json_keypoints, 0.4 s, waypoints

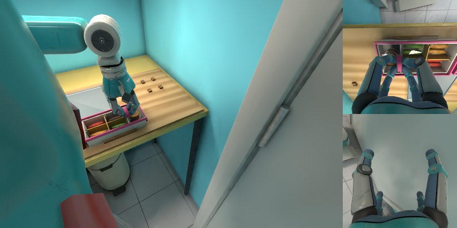R 189 -364 689, 73 16 -66, 38 -91 20, 126, tips 0 -73 123, 72 0 123, 0 72 123, -72 0 123. L 236 427 922, 1 0 -100, -82 -57 -1, 14, tips 0 12 122, 16 0 122, 0 -15 122, -13 0 122. Base. Head 52 43. Camera 127 65 1236, 45 57 -68, 78 -62 0
{"right": {"points": [101.2, -383.6, 768.8, 161.4, -298.3, 674.8, 216.3, -430.6, 703.3], "thumb": [0.0, -72.6, 123.2], "index": [72.4, 0.0, 123.3], "middle": [0.0, 72.4, 123.3], "ring": [-72.4, 0.0, 123.3]}, "left": {"points": [234.9, 426.4, 1041.9, 222.0, 417.0, 921.8, 249.6, 436.3, 922.0], "thumb": [0.0, 12.1, 122.5], "index": [15.6, 0.0, 122.4], "middle": [0.0, -15.0, 122.4], "ring": [-13.1, 0.0, 122.1]}, "base": [0.0, 0.0, 0.000], "head": [0.899, 0.752]}

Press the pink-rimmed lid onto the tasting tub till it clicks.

{"right": {"points": [101.1, -383.6, 768.8, 161.3, -298.3, 674.8, 216.1, -430.6, 703.4], "middle": [0.0, 72.3, 123.3]}, "left": {"points": [234.5, 426.8, 1036.6, 227.0, 421.3, 916.6, 243.3, 432.8, 916.7], "thumb": [0.0, -3.8, 112.6], "index": [-5.3, -2.0, 111.0], "middle": [-2.0, 6.0, 110.4], "ring": [4.8, -2.0, 112.0]}, "base": [0.2, 0.0, 0.000], "head": [0.897, 0.750]}
